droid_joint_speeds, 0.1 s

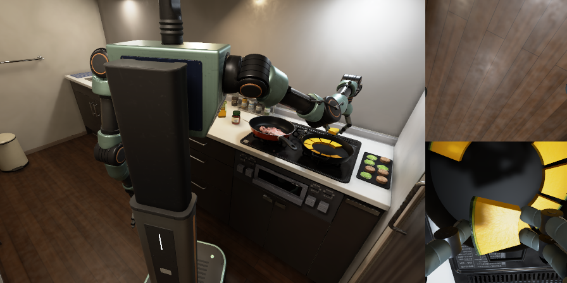R joints 37 52 57 40 -102 -91, 490 -653 1023, 2 -2 -100, 43 90 -1, 42, tips 0 -31 145, 12 29 147, -12 29 146. L joints -17 6 43 0 -20 1, 140 315 504, 10 9 -99, -99 4 -9, 126, tips 0 75 145, 12 -74 147, -12 -74 147. Torso joints 796. Base. Camera -554 -268 1487, 84 20 -51, 24 -97 2

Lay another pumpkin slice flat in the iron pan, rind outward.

[-0.09, 0.00, -0.24, -0.23, 0.39, -1.64, 0.78, 0.000, 0.000, 0.000, 0.000, 0.000, 0.000, 0.000, 0.000, 0.000, 0.00, 0.00, 0.01, 0.00, 0.00, 0.00, 0.00, 0.000, 0.000, 0.000, 0.000, 0.000, 0.000, 0.000, 0.000, 0.000, 0.000, 0.000, 0.000, 0.00]
